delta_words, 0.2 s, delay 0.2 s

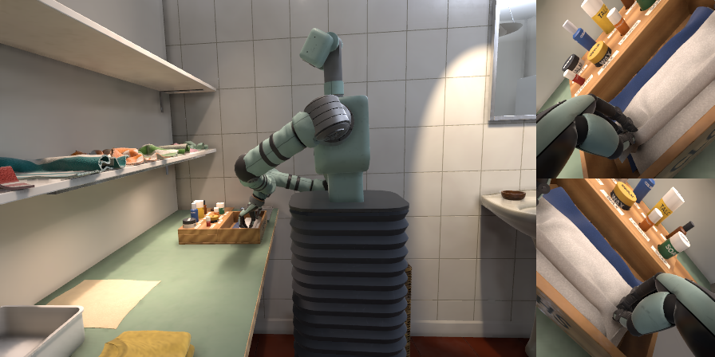R -67 392 1525, 15 99 -1, -98 15 9, 0, tips 16 40 102, 18 49 106, 4 43 103. L -91 394 1337, 14 99 -1, 99 -14 -9, 0, tips 12 -41 101, 20 -47 105, 2 -48 105. Base. Camera 438, -1 14 99, 100 4 0

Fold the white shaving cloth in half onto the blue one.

R left 5 down 7 away 1 tipleft 5t501523486i499477489m500494497 L left 5 down 5 tipleft 4t504479488i496519490m502511494
